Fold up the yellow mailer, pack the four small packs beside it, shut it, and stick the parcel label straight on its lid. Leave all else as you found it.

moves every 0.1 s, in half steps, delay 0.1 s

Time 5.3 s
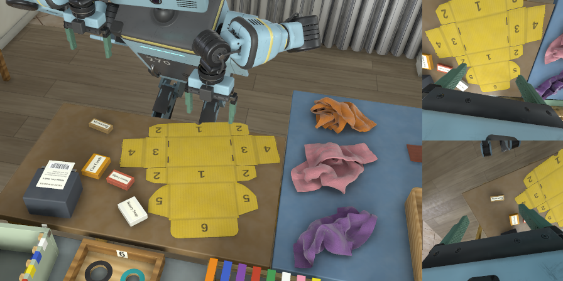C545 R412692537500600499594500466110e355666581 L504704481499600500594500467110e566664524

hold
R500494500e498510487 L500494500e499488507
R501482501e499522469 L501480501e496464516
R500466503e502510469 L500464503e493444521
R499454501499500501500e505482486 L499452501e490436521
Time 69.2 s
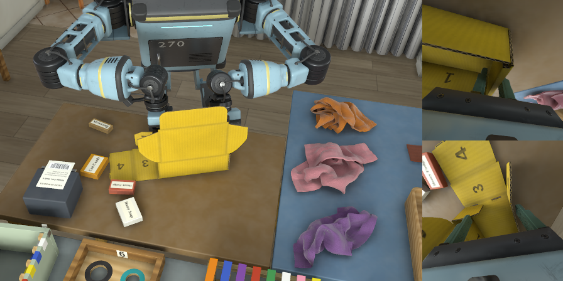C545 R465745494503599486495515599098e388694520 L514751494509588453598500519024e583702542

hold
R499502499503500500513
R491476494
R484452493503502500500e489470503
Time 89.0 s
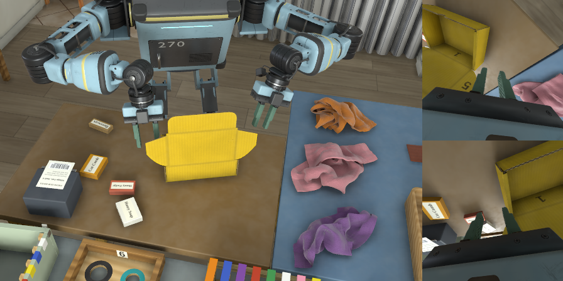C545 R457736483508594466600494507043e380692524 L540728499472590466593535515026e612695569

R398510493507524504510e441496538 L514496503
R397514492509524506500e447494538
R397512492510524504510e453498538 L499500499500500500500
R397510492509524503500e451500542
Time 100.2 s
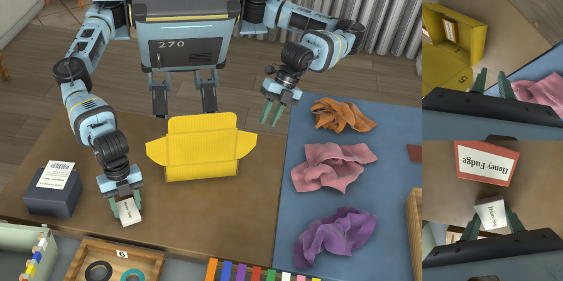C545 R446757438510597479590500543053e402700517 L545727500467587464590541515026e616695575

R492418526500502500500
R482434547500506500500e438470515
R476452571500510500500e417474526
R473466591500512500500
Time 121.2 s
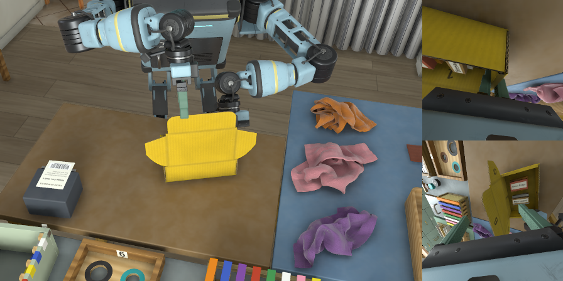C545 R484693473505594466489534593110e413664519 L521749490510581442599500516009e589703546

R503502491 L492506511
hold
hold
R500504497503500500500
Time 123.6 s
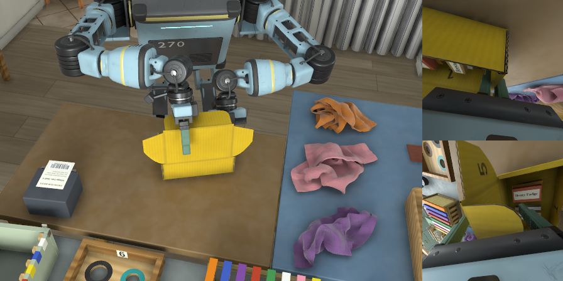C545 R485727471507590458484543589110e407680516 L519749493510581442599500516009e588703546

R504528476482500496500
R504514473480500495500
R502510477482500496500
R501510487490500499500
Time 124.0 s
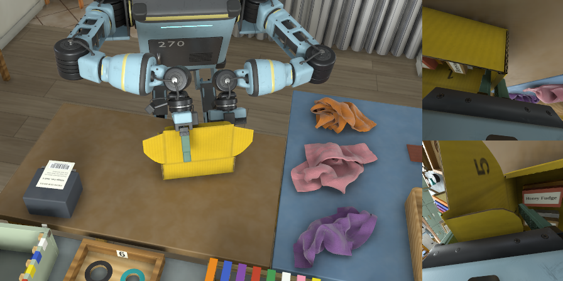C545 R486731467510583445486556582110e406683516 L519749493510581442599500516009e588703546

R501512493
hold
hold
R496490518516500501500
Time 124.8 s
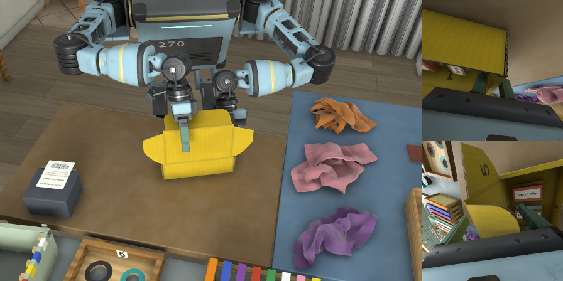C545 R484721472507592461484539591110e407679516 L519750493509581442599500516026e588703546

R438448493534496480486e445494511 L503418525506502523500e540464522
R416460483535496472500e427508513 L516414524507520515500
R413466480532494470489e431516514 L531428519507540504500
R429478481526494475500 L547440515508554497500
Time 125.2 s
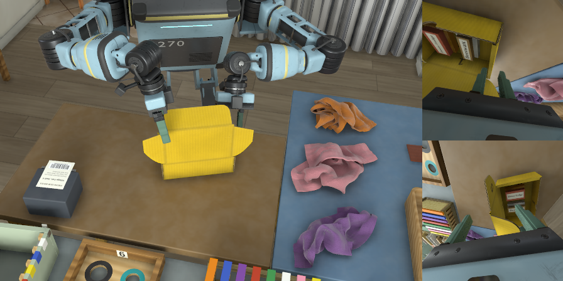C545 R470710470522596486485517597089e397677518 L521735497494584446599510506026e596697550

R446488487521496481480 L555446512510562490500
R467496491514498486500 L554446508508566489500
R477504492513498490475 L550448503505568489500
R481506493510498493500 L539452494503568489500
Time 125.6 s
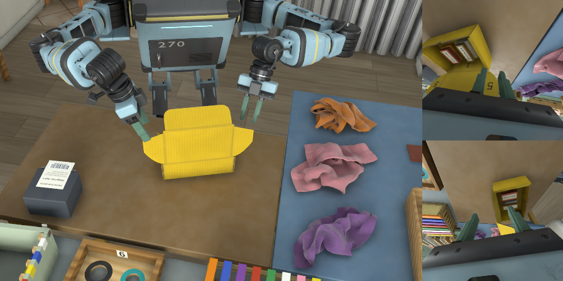C545 R459708468536593501484505599058e389680520 L532722500477588458592505461026e608690563

R483506495508500491475 L528454483503568489500
R483506495508500491500 L514458469498568490500
R484506493510498493500 L502460458496568493500e471484464
R490504496e500498500 L496464449496566493500e460484453
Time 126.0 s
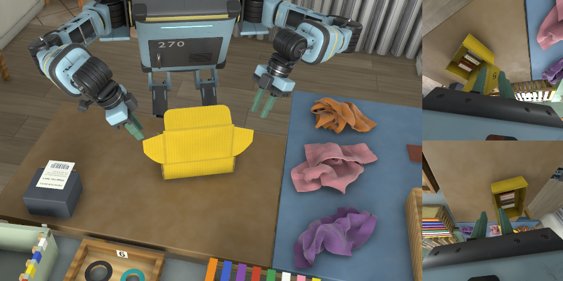C545 R455709467542590508483499599026e388683520 L538712495466590473561499421026e609687564

R499500499501500499500e497494503 L492470448496562496500e450486446
L488488446503550503500e444492446
R500504500 L488510446510536507500
L492512465509520506500
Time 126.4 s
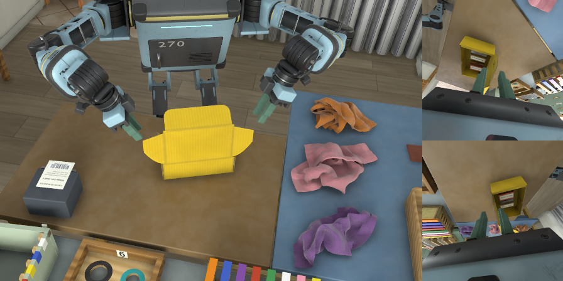C545 R455709466543590510483497598026e388683520 L536708483458590490523500403026e599684553

L498504487
hold
hold
R511522503500500500495 L489522500499500499495
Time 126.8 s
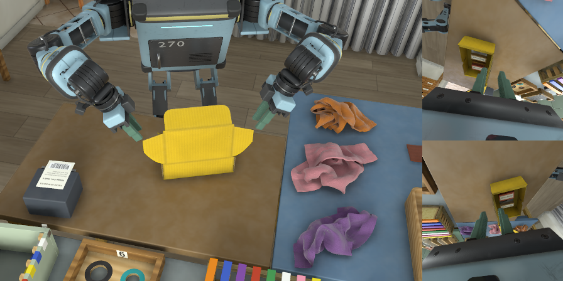C545 R455709466543590510483497598026e388683520 L535709481456590495517503402026e593685548

R521544507500500500490 L477546500499500499490
R526554508 L475556500
R524548507 L477548500
R516530504 L484528502
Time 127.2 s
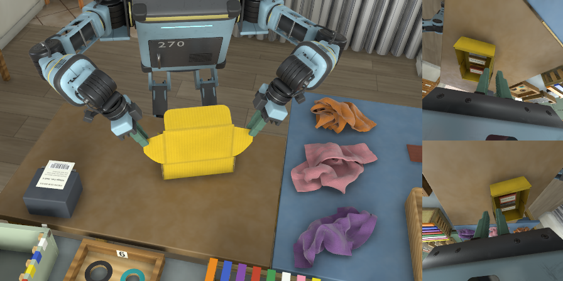C545 R459718468543590510483497598016e388687520 L531718481457590495517502401016e593689548

R504510501 L494510500
hold
R500500500499500499484 L500500500499500501484
hold
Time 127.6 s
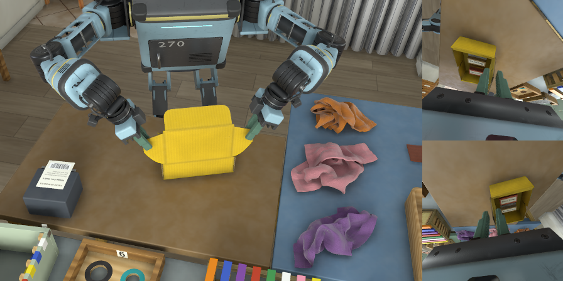C545 R460721468543590510483498598014e388689520 L529720481457590494517502401016e593691547

hold
hold
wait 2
R499500507501516501500 L499498507501484499500
R499500513501532501500 L497498511501466499500e521490515
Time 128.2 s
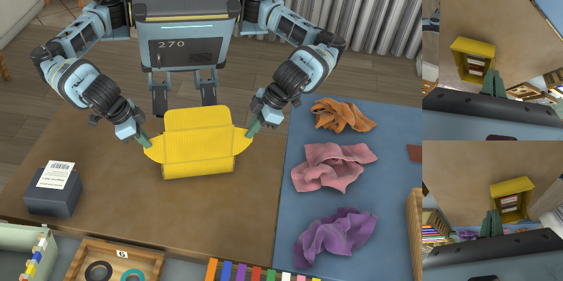C545 R460721468543590509482498598002e388689520 L529720480456590494517501401002e593691548

R499500516500538503500e466496515 L495498514501462499500
R500500514500538503500e468488516 L496498513501462499500
R502500513501538501500e478494512 L493498510501462499500
R503502511501538501500e483496509 L494500509501462499500
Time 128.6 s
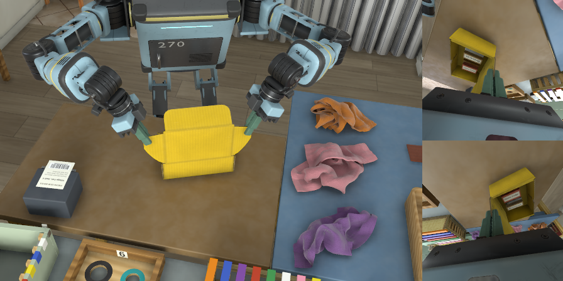C545 R460721470544590499506498600002e381688523 L528720483459590484540502408002e598689552

R504500507501538501500 L493500504501462499500
R507500504501538501500 L493500502501462499500
R508500500501538501500 L493500499501462499500
R508500500501538501500 L493500499500462500500
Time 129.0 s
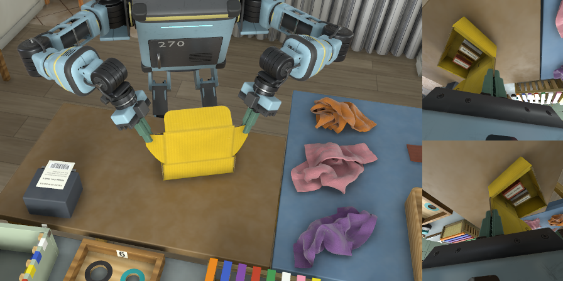C545 R461721472541590485538498593002e378687525 L527720484467590472567501426002e599688553

R511502500501538501500 L493500496500462500500
R511502500501538501500 L493500493501462499500
R511502497501538501500 L490500493500462500500
R514502497501538501500 L490500493500460500500
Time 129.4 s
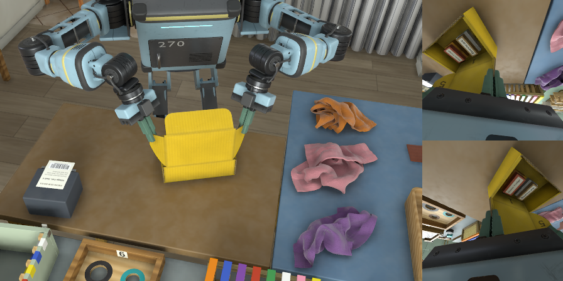C545 R464720472534590474563499578002e379686524 L525720484477591464585501448002e597686551

R514502497500538500500e520486491 L490500493499462499500
R513504498500538500500e518484493 L490500493499462499500
R514504500499538499500 L489502495497462500500
R516506498494538497500 L489504495493464499500
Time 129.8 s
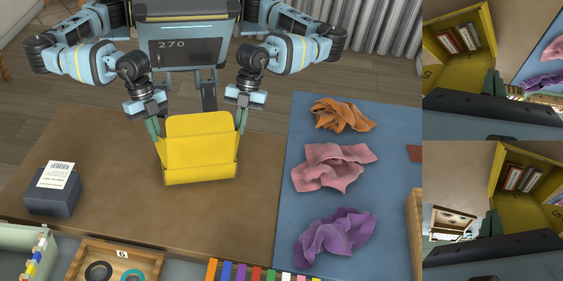C545 R466720472526590465580500559002e383683522 L523720482488590459596500472002e593684548

R514508500490536496500 L490506496489466500500
R513510498489534495500 L490506496486466500500e483494489
R514514497484532493500 L491508494483466500500
R513516496483530492500 L491510492477468500500
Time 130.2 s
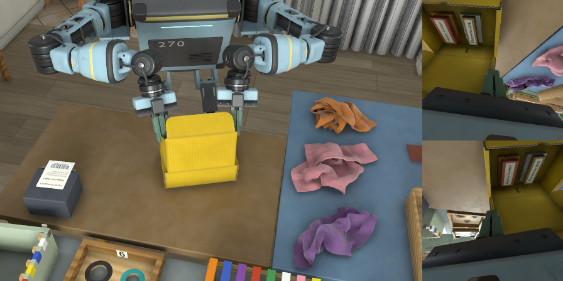C545 R470721472515586451595502532002e388682520 L521721481502587450600499503002e588683545

R511518497479526490500 L493514496475474500500
R507522498474520489500 L496518499470482499500
R503526500469512489500 L499522501466490498500
R500530500467504491500e489528503 L501524501465494496500
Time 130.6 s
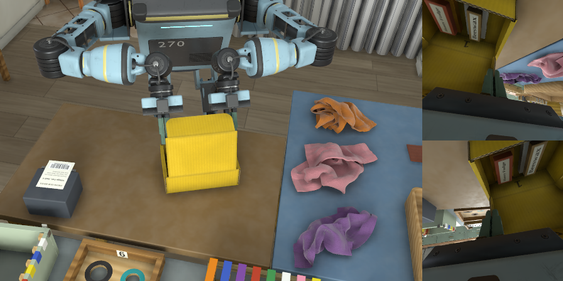C545 R472724472509574434599499513002e391685519 L519723480513575435598501522002e585685542

R500532500466502492500e493530502 L501526501465498494500
R497532500466502492500 L501528501465498494500e499526499
R497532500467502494500 L501528501466500495500e496526499
R497532500470500493500 L501528504467500496500e493530499
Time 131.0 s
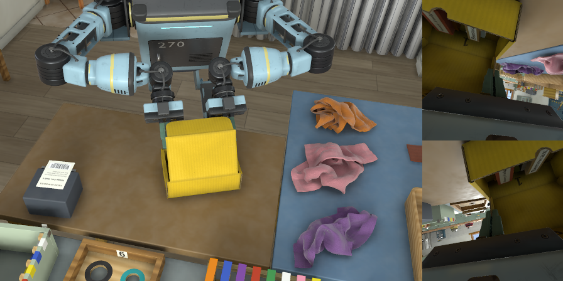C545 R473728472511554417599497512002e390692519 L519728481518555419597503523002e585691542

R497532506472500495500 L502528507469498495500
R496528507474502495500 L500524506473500496500
R497518503487502496500 L501516504484500499500
R497510500 L501506501
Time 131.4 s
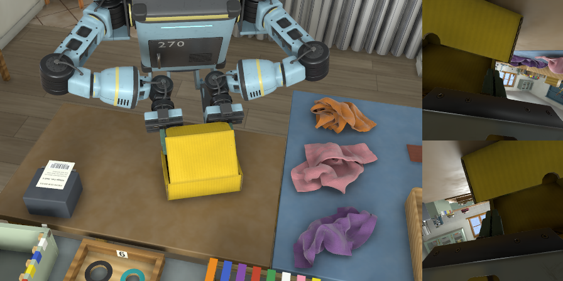C545 R472734474514531406599496513002e390701520 L519733482520532407597504522002e583698542

hold
hold
L501502501501500501512
hold
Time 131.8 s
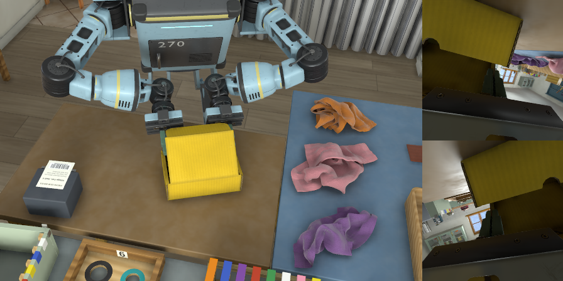C545 R473735474514526404599495513002e390702520 L519734482520527406597505522002e583699541

hold
hold
L496494516500498503500
L490486548500494506500e489502495
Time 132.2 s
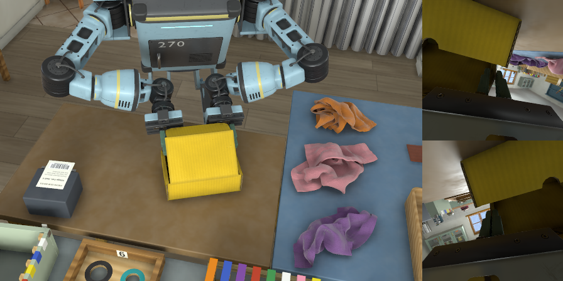C545 R472735474514526405599495513002e390702520 L519735483520527406597505522014e583699542

L505474555514498503494
L543462533538512495500
L558456503554526493500
L541454481555534495500e580418561
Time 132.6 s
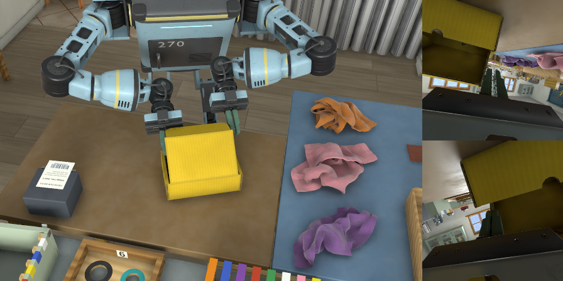C545 R472735474514526405599494513002e390702520 L524728492516544412598501518006e589695545

L513452463555538498494
L498452451555540498500
L485458444552542500500
L466474443545542502500
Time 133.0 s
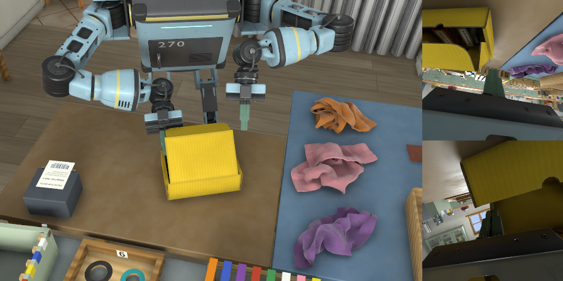C545 R472735474514526405599494513002e390702520 L527718483495576436599496489000e599679554

L447496446537542502500
L428520445530544504500
L423534448521540504500
L424538458517534503500
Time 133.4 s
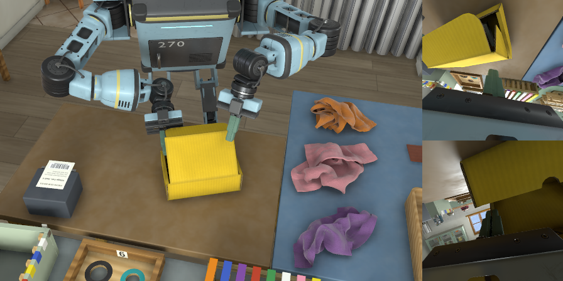C545 R472735474514526405599494513002e390702520 L516717472479589460592505461000e587678544

L434536476511526503500e429516465
L449536498
R499506499504500501512 L469528512500502500500
L487516510
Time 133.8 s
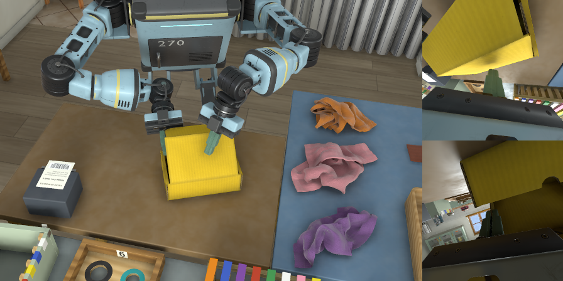C545 R472735474514526405599494513002e390701520 L501726467471592473583511445000e572682537

hold
hold
R497494517
R497482552500502497500
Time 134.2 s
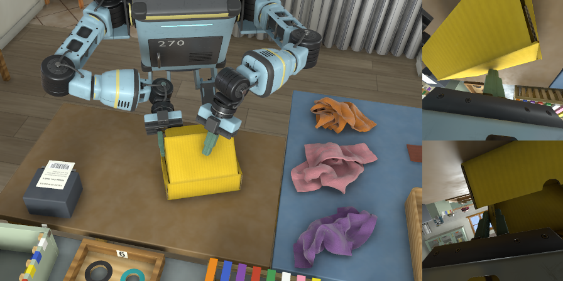C545 R472735474514528405599495513014e390701520 L500727468471592473583510446000e572683536

R496470579503496500494e493494499 L500502500
R496458582510486510500e484466499
R510444565514476517490e486446500
R542432537517470514500e500438497
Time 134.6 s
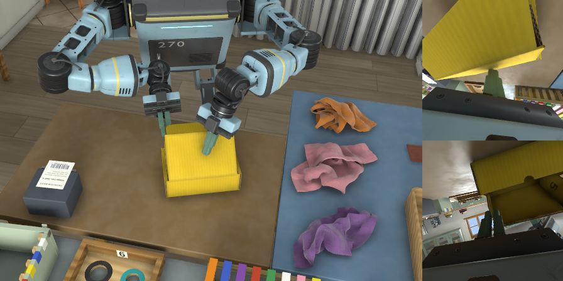C545 R471728490519533408598498519000e388699520 L500726468471592473583511446000e572684536

R571444510517470508500e520446491
R590470490517472505500e541466487
R580492483513478504500e538484487
R541500489
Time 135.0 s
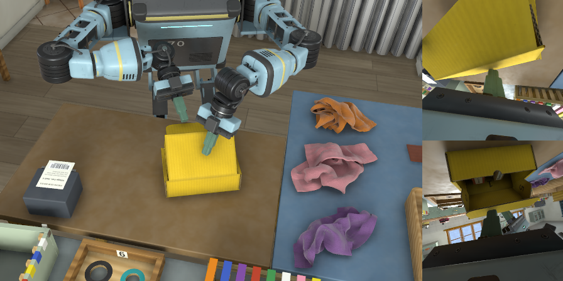C545 R487719491535546418592500539000e392688519 L500726468471592473583511446000e572683536

R510500498 L500502500
hold
hold
R500516500500502500500 L496500504500504500500
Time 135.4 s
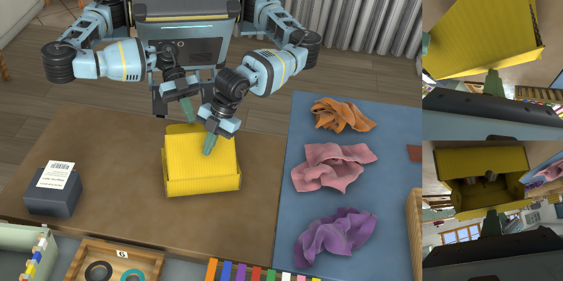C545 R490719491537547420591500542000e395687518 L500727468471592473583511446000e572684536

R501532501500506500500 L494500509500506500500
R503536494 L496500507500504500500
R504534487 L497500503500502500500
R503532483e500514500 L499502501
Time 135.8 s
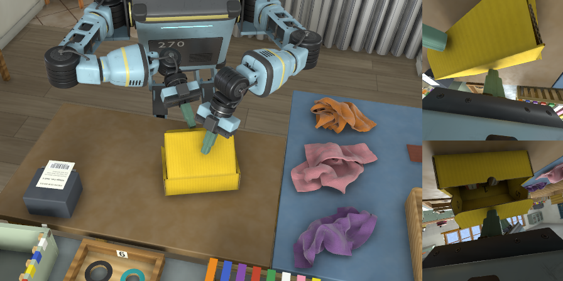C545 R490724490535547419592500539000e397691517 L499727469470592474582510443000e572684536

R504532482e500512500 L499504504
R503532486e501518501 L500510508
R501536496e501522501 L499514513
R499538501e501522501 L499520516
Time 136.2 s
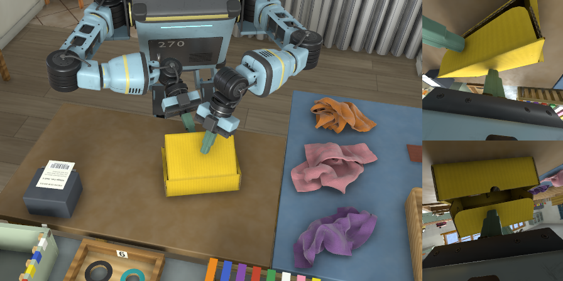C545 R491730487535547419592500540000e397694517 L499727470470592474581510443000e573684537

R499534504e500516500 L497522517
R497526509 L497524517
R495518511 L496526516
R483504520503502500500 L497530514
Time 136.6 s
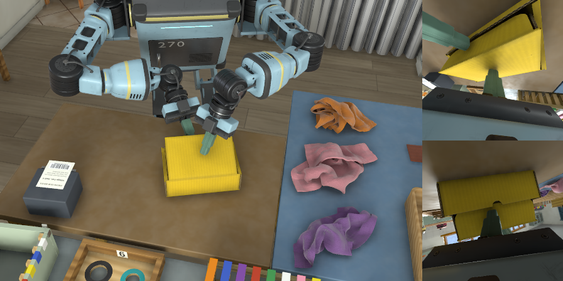C545 R491738489535547419592500540000e397699517 L499732473470591473582510443000e575686537

R468492525506500503500 L499534513e504508501
R451486519510500504500 L499530507
R436482508516500507500 L499526504
R432480501517500508500e431460525 L499526504
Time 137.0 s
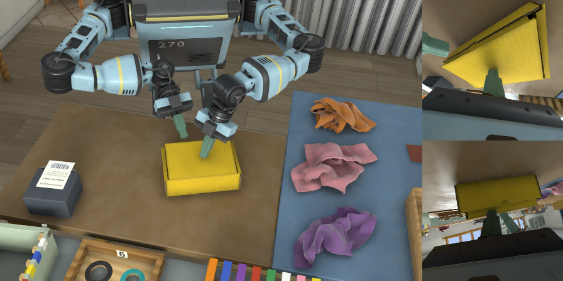C545 R482737493533553422592500539000e391698519 L498738475470592474582510443000e576688538

R436480500516500507500e437462528 L499524504
R462488502510500504500e461474518 L500516503
R487498502504500501500e486490506
Re500498500
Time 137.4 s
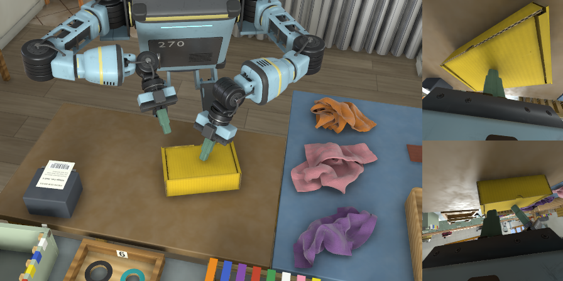C545 R471733494531561427592500539000e379690524 L498740475470591473581510443000e576689538

hold
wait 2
R500500497
hold
R500500497
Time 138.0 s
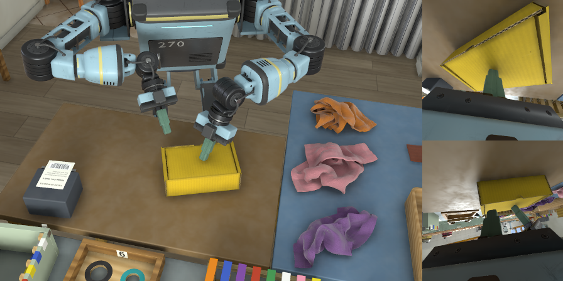C545 R471733493531561427592500539000e378690524 L498740475470591473581510443000e576689538

hold
hold
R455496495493492524510 L507492501501510496500
R408492489488484550517 L517472500500524494500
R392490488485480558500e439458544 L527458492496540490500
